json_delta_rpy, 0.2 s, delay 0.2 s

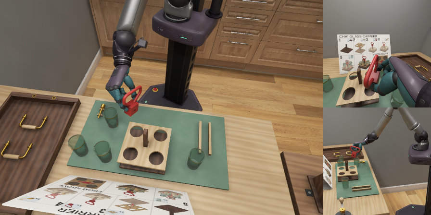R 622 96 192, 24 59 -77, 97 -12 21, 21, tips 15 21 124, 16 70 126, 7 45 63, -10 43 56, -22 42 51. Camera 955 375 734, -55 -26 -79, -48 88 5

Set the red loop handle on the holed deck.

{"arm": {"position": {"x": 13.1, "y": 22.1, "z": 4.6}, "rotation": {"roll": -0.6, "pitch": 3.5, "yaw": 7.4}, "grip": 0.07}}
